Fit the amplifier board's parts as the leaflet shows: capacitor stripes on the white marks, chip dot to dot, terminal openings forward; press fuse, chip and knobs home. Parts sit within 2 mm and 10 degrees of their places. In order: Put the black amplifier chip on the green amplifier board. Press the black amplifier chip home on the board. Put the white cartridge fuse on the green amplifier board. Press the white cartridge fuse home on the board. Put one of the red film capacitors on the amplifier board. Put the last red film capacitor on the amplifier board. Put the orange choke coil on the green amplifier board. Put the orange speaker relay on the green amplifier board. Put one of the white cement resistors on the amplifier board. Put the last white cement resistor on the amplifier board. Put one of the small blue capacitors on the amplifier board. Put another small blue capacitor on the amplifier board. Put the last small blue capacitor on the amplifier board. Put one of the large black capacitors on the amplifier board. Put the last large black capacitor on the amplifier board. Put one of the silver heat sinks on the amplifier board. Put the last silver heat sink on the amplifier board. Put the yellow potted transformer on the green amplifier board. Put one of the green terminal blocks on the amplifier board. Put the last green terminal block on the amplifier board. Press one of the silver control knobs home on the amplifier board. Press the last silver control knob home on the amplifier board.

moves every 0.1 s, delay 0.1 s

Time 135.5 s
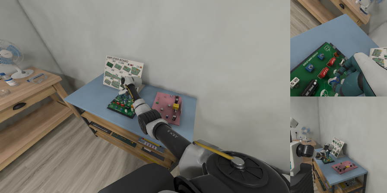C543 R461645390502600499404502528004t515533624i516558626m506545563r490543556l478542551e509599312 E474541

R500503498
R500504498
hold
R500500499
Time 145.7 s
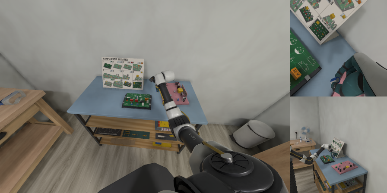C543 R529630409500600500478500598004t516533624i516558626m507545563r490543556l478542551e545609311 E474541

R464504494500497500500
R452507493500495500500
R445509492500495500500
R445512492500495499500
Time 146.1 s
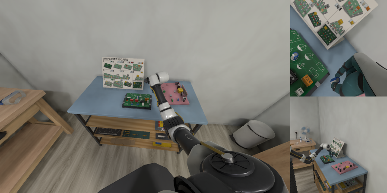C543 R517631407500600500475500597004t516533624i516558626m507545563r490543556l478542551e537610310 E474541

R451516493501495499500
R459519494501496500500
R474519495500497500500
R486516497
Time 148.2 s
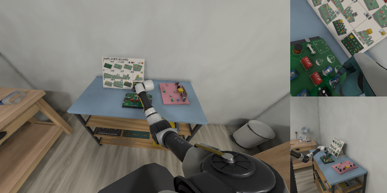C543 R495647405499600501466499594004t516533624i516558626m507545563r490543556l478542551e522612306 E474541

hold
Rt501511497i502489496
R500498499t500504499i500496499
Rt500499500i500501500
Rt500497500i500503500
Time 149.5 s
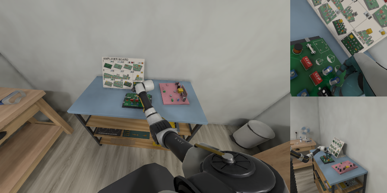C543 R495647405499600501466499594015t515526624i515568626m506543571r490541563l478540556e523612306 E474541

R509479498500503500500m500500502r500500502
R525476498500510500500m500500502l500500502
R543480497500519499500r500499501
R558486497500525499500r500499501
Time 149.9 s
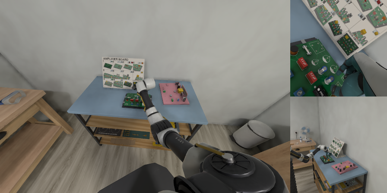C543 R499641405499600501471499596014t515527624i515568626m506543573r490541565l478540558e525612306 E474541

R565490497500529500500l501500501
R570495496500531500500
R571497496500532500500
R572498496499532499500
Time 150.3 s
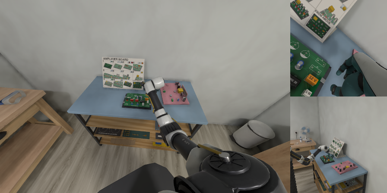C543 R523637404499600501508499600014t515527624i515568626m506543574r490540566l479539560e537616305 E474541

R572497496499532499500
R571498496499531499500
R568499496500530499500
R564502496500528499500
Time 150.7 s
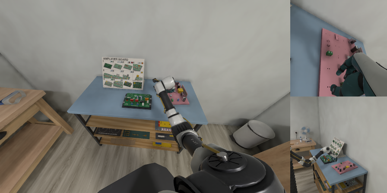C543 R551637403500600500548500588014t515527624i515568626m506543574r490540566l479539560e551614305 E474541

R556504496500525500500
R541507497500517500500
R526509498500509500500
R512507498
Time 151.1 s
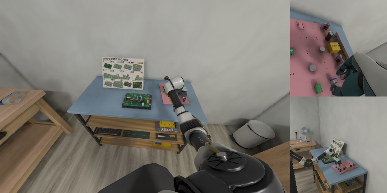C543 R574639402500600500574500567014t515527624i515568626m506543574r490540566l479539560e560610307 E474541

hold
hold
hold
hold
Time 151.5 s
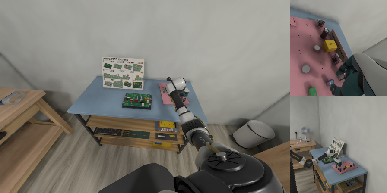C543 R577642402500600500576500565014t515527624i515568626m506543574r490540566l479539560e562610306 E474541

hold
R498498499
hold
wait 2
R500502498
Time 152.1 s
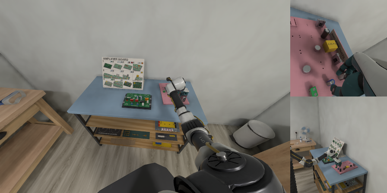C543 R576642402500600500576500565014t515527624i515568626m506543574r490540566l479539560e562610306 E474541

R500506498
R500510498
R499510499
R499510499
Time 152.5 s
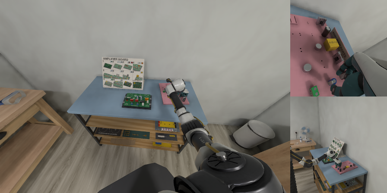C543 R577645402500600500576500565014t515527624i515568626m506543574r490540566l479539560e561611306 E474541

R499509499
R500505498
hold
hold
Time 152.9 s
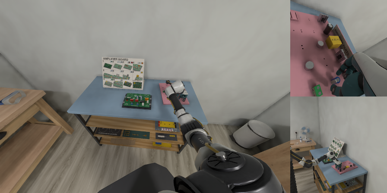C543 R576649402500600500576500565014t515527624i515568626m506543574r490540566l479539560e561612305 E474541

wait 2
Rt499504500i500493500
hold
Rt500504500i501493499
Rt500504500i501493499
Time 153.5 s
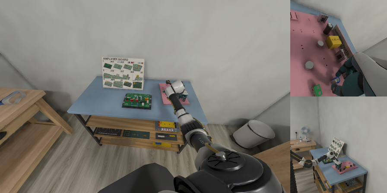C543 R576648402500600500576500565007t515530624i515562626m506543574r490540566l479539560e561612305 E474541

Rt501504500i501494500
Rt500502499i500498499
Rt501507498i501493497m500500498r500500498l500500498
Rt501513496i502488495m500500497r500500497
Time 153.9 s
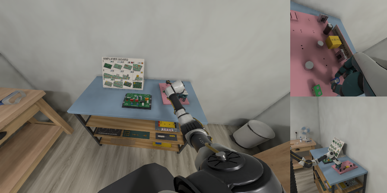C543 R576648402500600500576500565005t515531624i516559626m506543574r490540566l479539560e561612305 E474541

R499496499t501514496m500500497r500500497l501500497
R499487499t501514496i502487496m500500497r500500497
R496477499500498499500t502514496m500500497r500500497l501500498
R485468499500492499500i502487495m500500497r500500497l500500498
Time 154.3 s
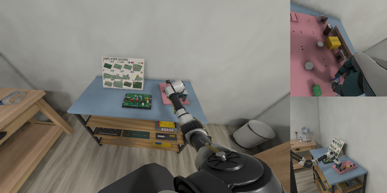C543 R576646402500600500576500565003t515533624i516558625m507543570r490540562l479540557e561612305 E474541

R471465500500486500500m500500497r500500497l500500498
R455470501500480501500
R444478502500476500500m500500497r500501497l500501498
R434488502500472500500
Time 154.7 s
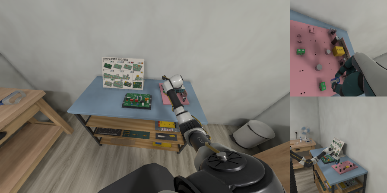C543 R564635403500600500561500579003t515532624i516558625m507544567r490540559l479540554e559611306 E474541

R430493502500471500500m500500497l500501498
R427496502500470501500
R427497502500470500500m500501498r499501499l500501498
R426498502500469500500
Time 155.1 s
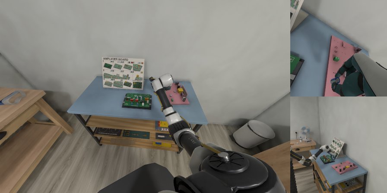C543 R537633404501600500526500597003t515532624i516558625m507544564r490541557l479541552e546614306 E474541

R425499502500469501500
R425498502500469501500r500501499
R428499501500470501500
R431501501500471501500
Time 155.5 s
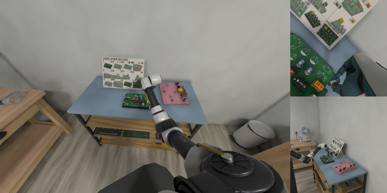C543 R508633405501600500484501599004t515532624i516558625m507545563r490542556l478542551e530612308 E474541

R436505501501473500500
R444511501501476500500
R453517501500480501500
R469520500500487501500
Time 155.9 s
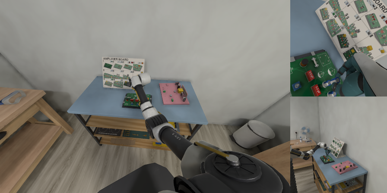C543 R484636406501600500451500587004t515532624i516558625m507545563r490542556l478542551e517606310 E474541

R484519499
R496513499501498500500
R499507499
hold
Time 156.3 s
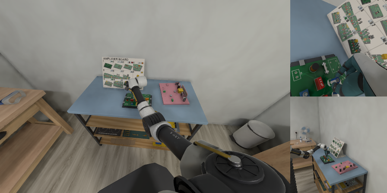C543 R478643406501600500443500582004t515532624i516558625m507545563r490542556l478542551e514603311 E474541

hold
hold
R499499499499503500500
R499500499499506499500
R499501499499505499500
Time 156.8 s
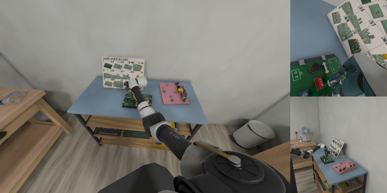C543 R478644406500600500444500583004t515532624i516558625m507545563r490542556l478542551e513603311 E474541

R499501499
R500502499
R500502499
R500503499
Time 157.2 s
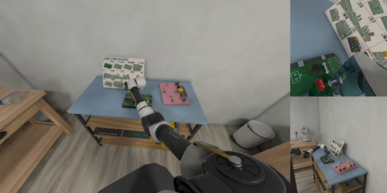C543 R478645406501600499448502585004t515532624i516558625m507545563r490542556l478542551e512602311 E474541

R500504499
hold
hold
hold
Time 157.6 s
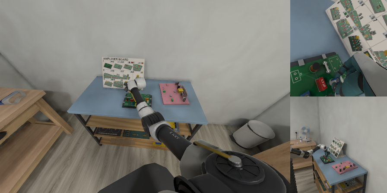C543 R478647407501600499448501585004t515532624i516558625m507545563r490542556l478542551e512602311 E474541

hold
hold
R500500498
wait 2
Rt501507498i501494498
R500499498t500499500i500499500
Rt500498500i500502500
Rt500496500i500504500
Rt500490500i499511500m500500502r500499502l500499501
Ri499511500m500499505r500497503l501498505
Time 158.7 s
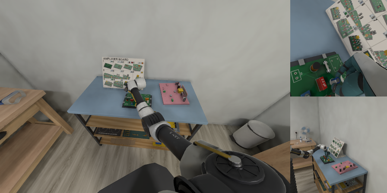C543 R478647406501600499448502585008t515530624i516560625m507545563r490542556l478542551e513603310 E474541

R500497499t500495500m500499504r500499506l500499504
Rm500499507r500499504l501498504
Rm499500506r500500503l500499504
Rm499500505r500500502l501499504
